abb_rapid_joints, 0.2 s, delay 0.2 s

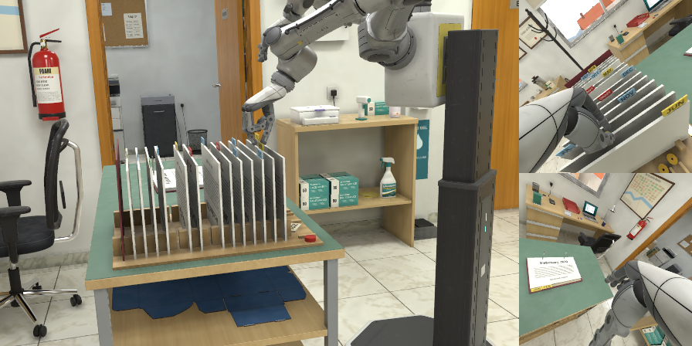R joints 101 32 -61 96 -111 99 -99, 556 76 1284, 0 0 -100, 100 0 0, 104, tips 9 -10 133, 25 112 135, 7 113 135, -11 113 131. L joints 78 145 -106 130 -120 44 -113, 258 605 1091, 0 0 -100, -66 -75 0, 0, tips 17 -39 134, 17 -62 136, 7 -47 80, -11 -43 71. Torso joints 830. Base. Camera -584 1764 1333, 57 -79 -23, -81 -58 -3
T_ROB_R: MoveAbsJ [101.3,31.8,-61.3,95.8,-110.9,98.9,-98.7], vmax, fine, tool0;
T_ROB_R: g_MoveTo 103.7;
T_ROB_R: Set_thumb [8.8,-9.9,133.1];
T_ROB_R: Set_index [24.9,112.2,134.9];
T_ROB_R: Set_middle [6.5,112.7,135.3];
T_ROB_R: Set_ring [-11.4,113.1,131.3];
T_ROB_L: MoveAbsJ [77.8,144.6,-105.7,129.9,-119.9,44.5,-112.7], vmax, fine, tool0;
T_ROB_L: g_MoveTo 0.0;
T_ROB_L: Set_thumb [16.6,-38.6,134.2];
T_ROB_L: Set_index [17.2,-62.3,135.6];
T_ROB_L: Set_middle [6.6,-47.3,80.0];
T_ROB_L: Set_ring [-10.8,-43.5,71.2];
Set_torso [829.8];
Set_base [0.0,0.0,0.0];

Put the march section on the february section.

T_ROB_R: MoveAbsJ [101.2,31.9,-61.3,96.1,-111.0,98.9,-98.5], vmax, fine, tool0;
T_ROB_L: MoveAbsJ [74.8,141.1,-108.2,130.2,-127.2,41.6,-104.2], vmax, fine, tool0;
T_ROB_L: Set_thumb [16.6,-40.6,134.3];
T_ROB_L: Set_index [17.2,-60.3,135.6];
T_ROB_L: Set_middle [6.4,-47.4,80.8];
T_ROB_L: Set_ring [-10.5,-43.5,71.1];
Set_torso [830.9];
